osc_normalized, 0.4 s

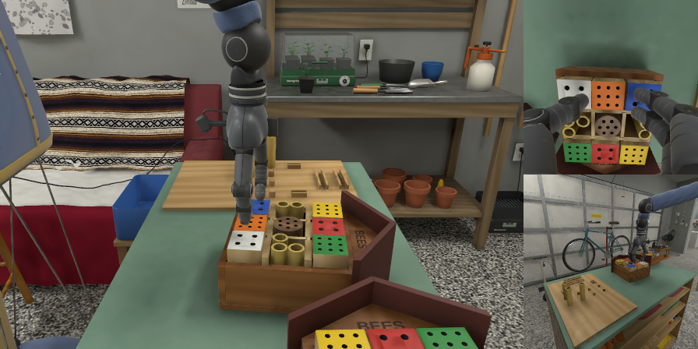R 704 -276 987, 0 0 -100, 12 99 0, 65, tips 0 -45 177, 15 43 178, -15 43 178. Base. Camera 719 -958 1319, 1 92 -38, 100 -1 0

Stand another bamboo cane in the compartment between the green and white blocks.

[-0.005, 0.431, 0.123, -0.006, 0.008, 0.000, 0.13, 0.000, 0.000, 0.000, 0.000, 0.000, 0.000, 0.000, 0.000, 0.000, 0.000, 0.000, 0.001]
